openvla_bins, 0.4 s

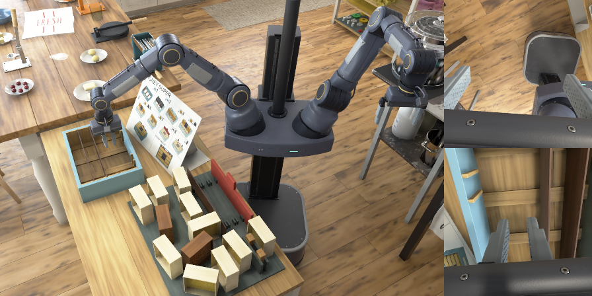R -451 -19 1652, -2 72 69, -90 29 -33, 21. L 569 -90 1340, -2 72 70, -100 -4 1, 110. Base. Camera 1314, 2 -72 -70

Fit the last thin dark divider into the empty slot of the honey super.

196 155 105 128 127 126 48 128 128 128 128 128 128 255 128 128 128
